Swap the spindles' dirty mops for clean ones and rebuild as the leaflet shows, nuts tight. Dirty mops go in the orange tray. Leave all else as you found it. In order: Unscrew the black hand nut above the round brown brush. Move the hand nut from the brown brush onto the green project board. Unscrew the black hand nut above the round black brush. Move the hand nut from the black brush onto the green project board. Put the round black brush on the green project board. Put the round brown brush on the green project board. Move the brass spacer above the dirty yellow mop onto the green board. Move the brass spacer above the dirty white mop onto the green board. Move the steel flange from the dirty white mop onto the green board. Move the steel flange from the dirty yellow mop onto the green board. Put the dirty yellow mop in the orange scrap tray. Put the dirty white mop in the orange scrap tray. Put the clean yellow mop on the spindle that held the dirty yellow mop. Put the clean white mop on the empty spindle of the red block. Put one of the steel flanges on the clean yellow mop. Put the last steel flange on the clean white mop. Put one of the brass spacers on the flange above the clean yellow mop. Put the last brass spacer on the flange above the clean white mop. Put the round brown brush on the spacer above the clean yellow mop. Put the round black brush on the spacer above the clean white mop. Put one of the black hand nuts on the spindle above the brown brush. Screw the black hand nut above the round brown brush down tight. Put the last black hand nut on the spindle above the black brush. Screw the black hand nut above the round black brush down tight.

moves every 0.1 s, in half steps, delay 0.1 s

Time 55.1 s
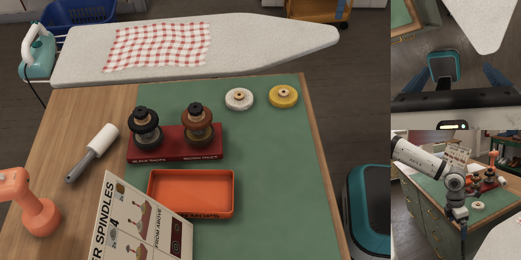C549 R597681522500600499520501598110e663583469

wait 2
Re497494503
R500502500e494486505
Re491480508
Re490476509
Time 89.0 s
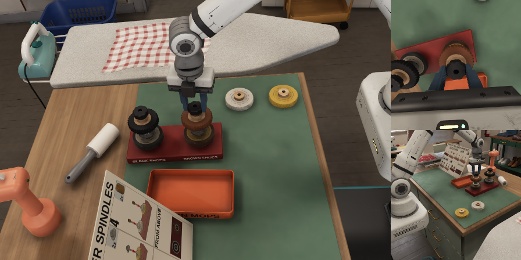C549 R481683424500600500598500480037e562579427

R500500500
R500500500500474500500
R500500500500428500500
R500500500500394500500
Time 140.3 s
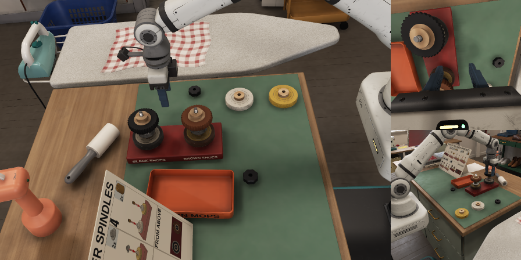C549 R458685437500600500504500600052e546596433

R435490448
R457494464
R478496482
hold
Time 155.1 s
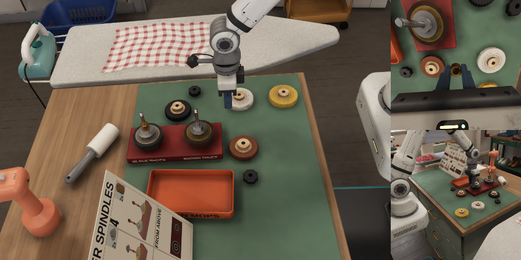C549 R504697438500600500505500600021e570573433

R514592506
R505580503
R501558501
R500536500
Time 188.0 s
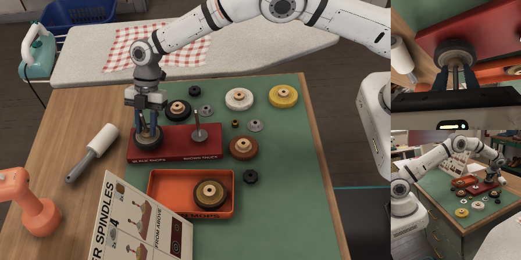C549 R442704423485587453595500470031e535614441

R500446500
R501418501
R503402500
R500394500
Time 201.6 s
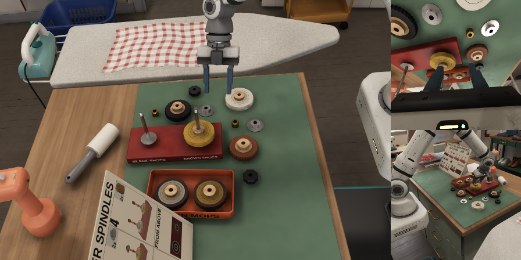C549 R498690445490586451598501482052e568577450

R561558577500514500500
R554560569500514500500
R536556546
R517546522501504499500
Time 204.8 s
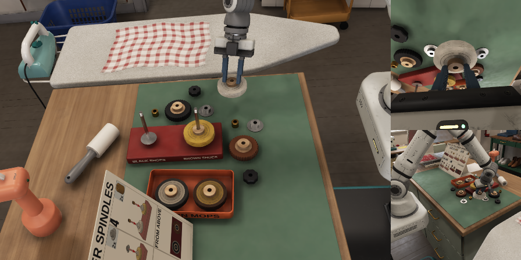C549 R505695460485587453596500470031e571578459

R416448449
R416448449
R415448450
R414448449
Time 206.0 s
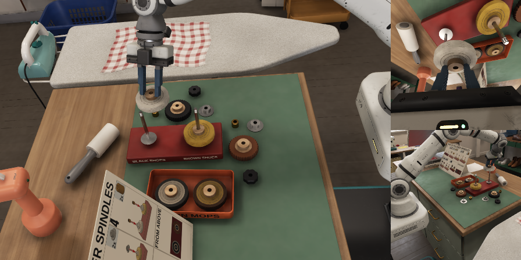C549 R449671427486587452596499471031e548594442

R463512480
R486506491
R496502498
hold
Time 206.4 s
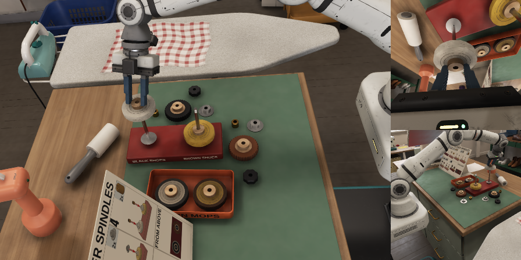C549 R442673423486587452596500471031e541603440

R501500501500502500500
hold
hold
R501508501
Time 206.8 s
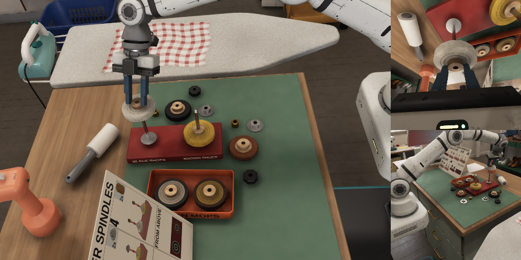C549 R442673423485587452595500470031e541603440

R500522503
R501546501
R500568500
R500586500
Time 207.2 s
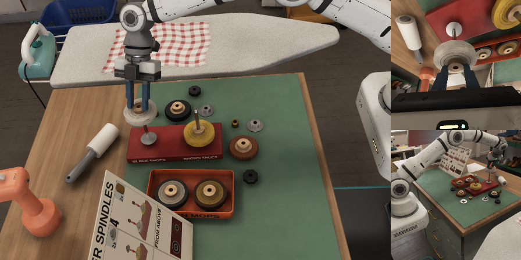C549 R442678424485587452595500470031e541604440

R500590500
R501586501
R500572500
R500554500
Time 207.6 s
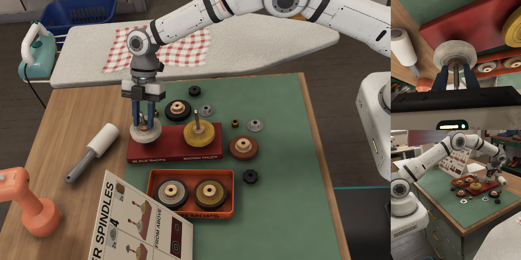C549 R442698424485587452595500470031e537611441

R501534499
R501516501
hold
hold
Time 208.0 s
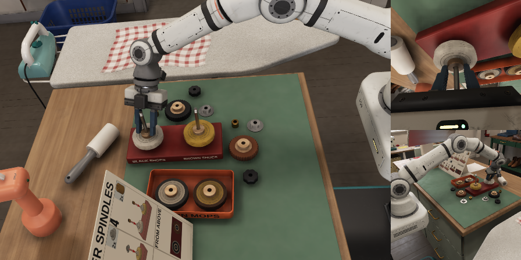C549 R442704424485586452595500470031e535615441

R500500500500498500517
hold
R500498500
R503494500
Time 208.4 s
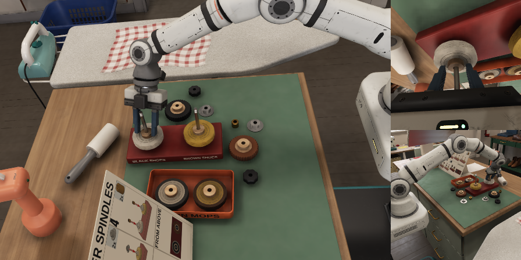C549 R442704424485586452596500470045e535615441

R503472500
R500446500
R500416500
R501402499
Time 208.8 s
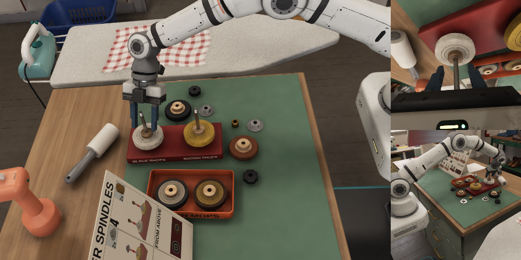C549 R442697424485586452596500470048e536612441

R501398501
R507410505501498499500
R528446513506484497500
R553484523510466499500
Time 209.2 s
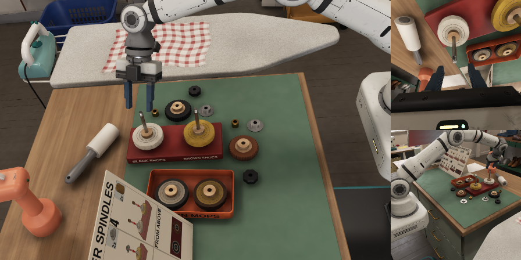C549 R443677424486587453596500472048e541604441

R578516532514450498500
R594530542517438498500
R601536546518434500500
R602538548520434501500
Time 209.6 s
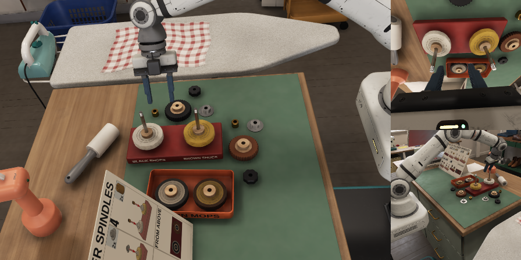C549 R460681431503592460600501509048e545598441

R603538542520432504500
R604538535519430507500
R603538525518430511500
R604536517516432512500
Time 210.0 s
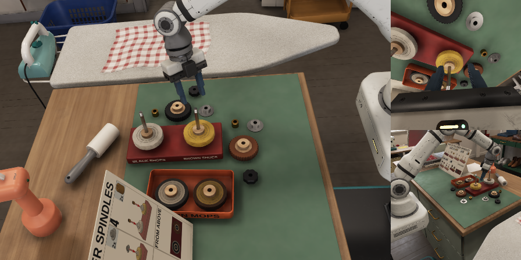C549 R482689440514596477584501555048e553589441

R603536507515432514500
R602536500514432512500
R599536494511434515500
R597536491509434516500
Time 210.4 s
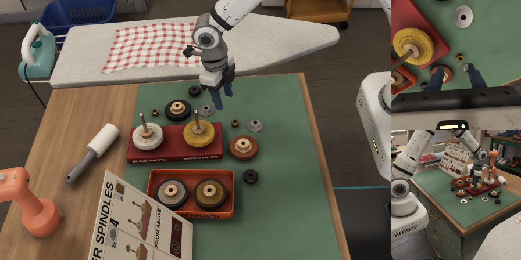C549 R503697441511599494547500588048e564578437

R593538489506436516500
R581542489503442516500
R551542494501464510500
R524538497
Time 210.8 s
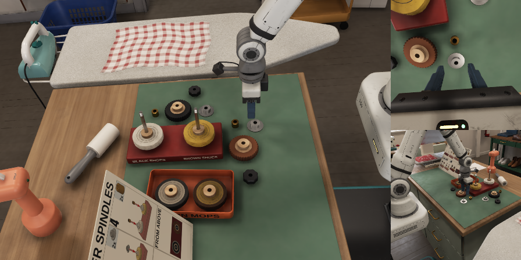C549 R521705438500600500506500600048e574571434

R506524500
hold
hold
hold
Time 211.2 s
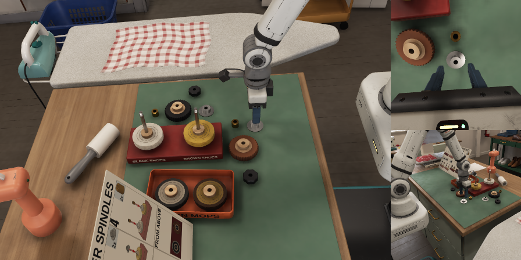C549 R523709438500600500504500600048e572572434

R499524499
R500548497
R501556499
R500544500
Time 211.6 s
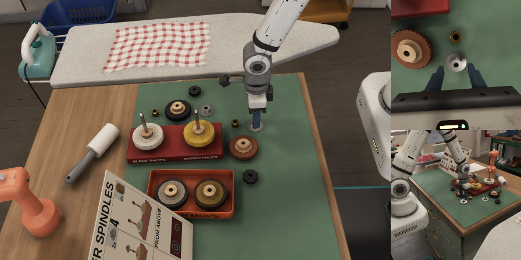C549 R523716438500600500504500600048e568574434

R501524501
hold
hold
hold
R500500500500500500460
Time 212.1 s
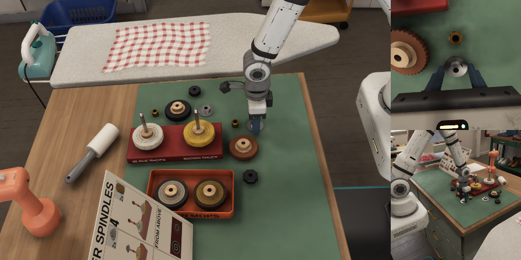C549 R523720438500600500504500600048e564578435

R500500500500500500460
R500500500500500500460
R500498500500500500460
R500498500500500500462
hold
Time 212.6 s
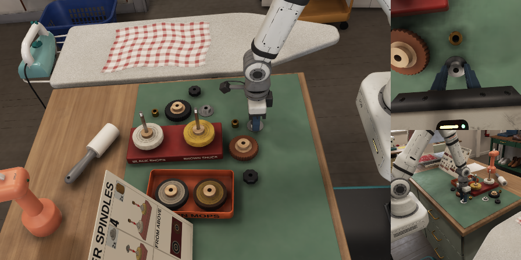C549 R523720438500600500504500600029e564578435

hold
hold
R500484500
R500458500
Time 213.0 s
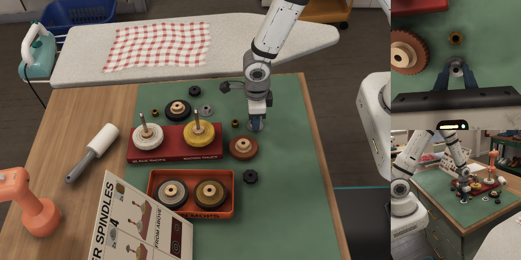C549 R523720438500600500504500600027e564578435

R495428497
R486404494
R465398488
R443404481
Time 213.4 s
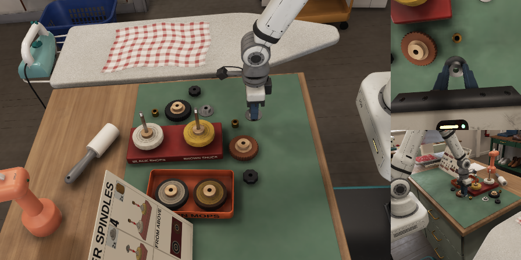C549 R520704437500600500504500600027e573571433

R429412475
R425416473
R422420473
R415428471
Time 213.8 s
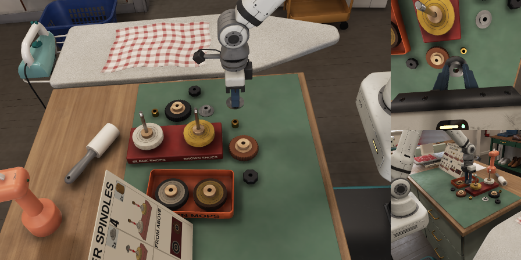C549 R506685432500600500504500600027e578568431

R407448468
R401474465
R415496471
R443510481
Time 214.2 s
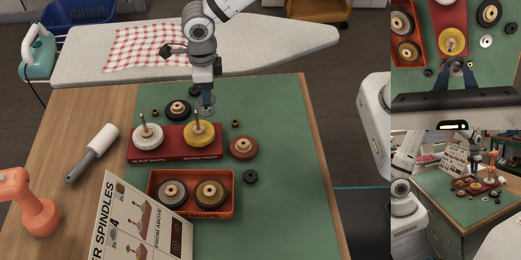C549 R486676426501600500504500600027e570573428

R471510491501500501500
hold
R499500499
hold
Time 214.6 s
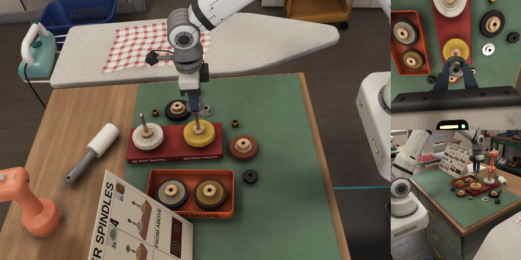C549 R481678424500600500504500600027e564578427

hold
R501510501
R501524504
R500552503
R500576500
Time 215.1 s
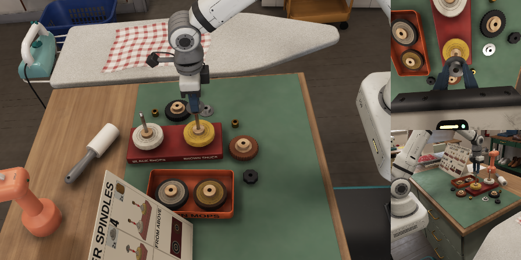C549 R481680424500600500504500600027e563578427

R500588500
R500582500
R501562501
R500538500
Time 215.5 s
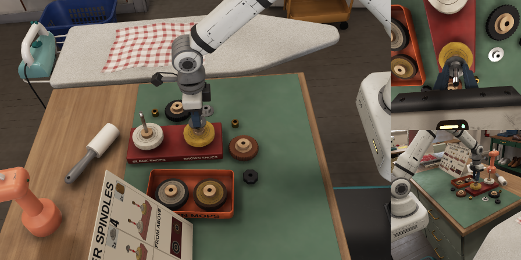C549 R481697424500600501504499600027e556584427

R500518500
hold
hold
R501504499500502500521
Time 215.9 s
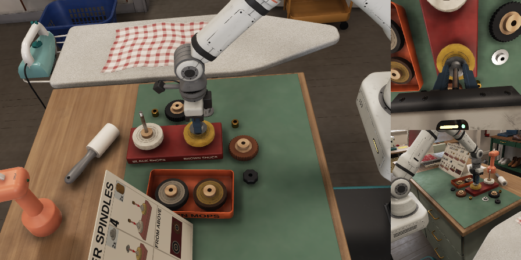C549 R481702425500600500504500600027e554586427

R501502499
R501500499
R500496500
R503476500
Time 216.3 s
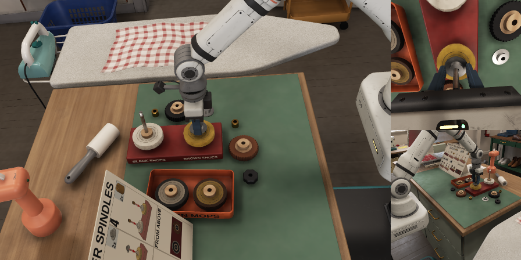C549 R481702424500600500505500600045e554586427

R508460500
R531460499
R555476502
R563490510
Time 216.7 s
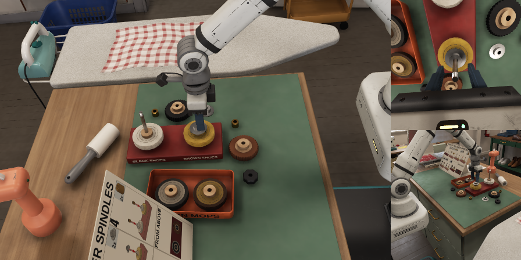C549 R485695424500600500505500600048e558582427

R557502527
R525514558
R494522583
R475528598
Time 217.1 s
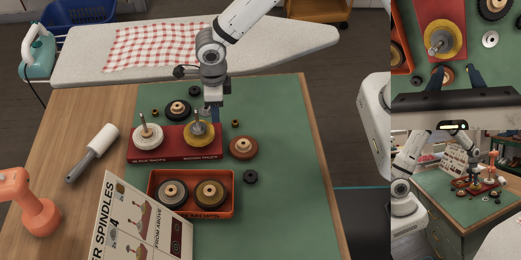C549 R493696433499600500505500600048e565577430

R469528600
R472532595
R476536584
R483540553
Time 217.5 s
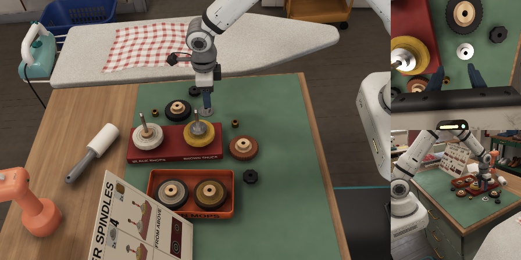C549 R488703453500600500505500600048e558583440

R492536524
R498522507
R501508501
hold
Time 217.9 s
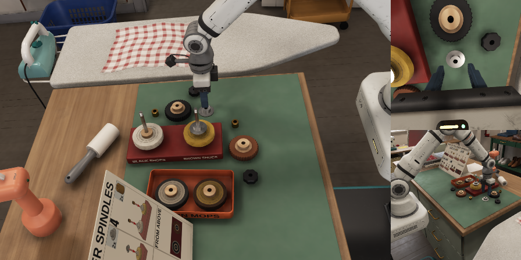C549 R486709458500600500505500600048e554588444

hold
R500524497500498500500
R499546496
R497554497
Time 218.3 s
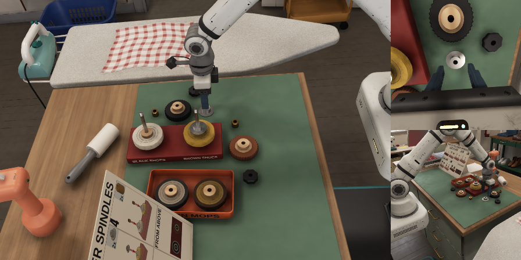C549 R486712458500600500504500600048e553589444

R499542499
R503524500
hold
hold
